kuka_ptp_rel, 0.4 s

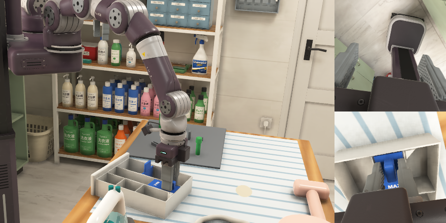R joints 74 71 15 57 0 36 -16, 202 -673 65, 0 -1 -100, -84 -54 0, 24. L joints 7 10 9 128 0 34 -7, 347 223 322, 0 0 -100, 0 -100 0, 94. Torso joints 893. Base. Camera -325 -1513 601, 49 81 -32, 87 -50 6

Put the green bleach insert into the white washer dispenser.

R: PTP_REL {A1 -0.11, A2 -3.62, A3 0.39, A4 2.47, A5 0.00, A6 0.74, A7 0.11}
L: PTP_REL {A1 0.07, A2 0.00, A3 0.01, A4 0.01, A5 0.03, A6 -0.02, A7 -0.09}
